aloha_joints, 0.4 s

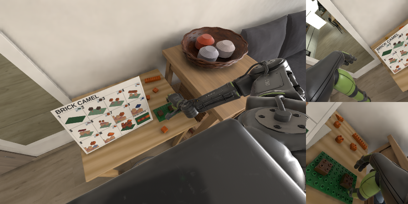R joints 58 64 -118 113 -15 -57 107, 387 -312 758, 17 -14 -98, 99 0 17, 52, tips 15 13 124, 23 80 125, 7 80 125, -10 40 64, -21 39 59. L joints 60 116 -17 139 112 -78 38, 266 332 1215, 0 0 -100, -100 0 0, 96, tips 15 12 123, 21 -106 124, 4 -106 125, -13 -107 122, -28 -104 102. Torso joints 470. Base. Head -26 58. Camera 82 -30 1425, 48 -23 -85, -44 -90 0
[1.039, 2.016, -0.294, 2.419, 1.946, -1.353, 0.656, 1.00, 0.015, 0.012, 0.123, 0.021, -0.106, 0.124, 0.004, -0.106, 0.125, -0.013, -0.107, 0.122, -0.028, -0.104, 0.102, 1.010, 1.109, -2.052, 1.966, -0.266, -0.987, 1.873, 0.54, 0.015, 0.013, 0.124, 0.023, 0.080, 0.125, 0.007, 0.080, 0.125, -0.010, 0.040, 0.064, -0.021, 0.039, 0.059, 0.470, 0.000, 0.000, 0.000, -0.452, 1.009]

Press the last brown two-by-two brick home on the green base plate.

[1.039, 2.016, -0.294, 2.420, 1.945, -1.353, 0.656, 1.00, 0.015, 0.012, 0.123, 0.021, -0.106, 0.124, 0.004, -0.106, 0.125, -0.013, -0.107, 0.122, -0.028, -0.104, 0.102, 0.884, 1.202, -1.993, 1.941, -0.647, -0.872, 2.217, 0.54, 0.015, 0.013, 0.124, 0.023, 0.081, 0.125, 0.007, 0.080, 0.125, -0.010, 0.040, 0.066, -0.021, 0.039, 0.060, 0.470, 0.000, 0.000, 0.000, -0.452, 1.009]
